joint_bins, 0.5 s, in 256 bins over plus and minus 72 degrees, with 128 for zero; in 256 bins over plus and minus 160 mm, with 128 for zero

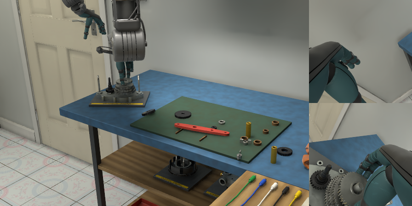R joints -10 16 -63 103 -17 -49 24, 212 87 898, 1 0 -100, 69 72 1, 60, tips 15 7 125, 24 82 126, 7 81 125, -10 43 55. L joints -10 104 -56 120 -26 -29 130, 299 491 1012, 1 0 -100, -99 -17 -1, 96, tips 15 12 123, 21 -106 124, 4 -106 125, -13 -107 122. Torso joints 604. Base. Camera -648 -1366 1473, 53 76 -38, 81 -59 -5

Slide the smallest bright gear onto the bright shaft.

128 127 128 125 128 130 129 107 127 111 130 129 138 130 128 133 129 128 128 128 128 128 128 128 128 128 128 255 128 128 128 128 128 128 128 128 128 128 128 128 128 128 128 128
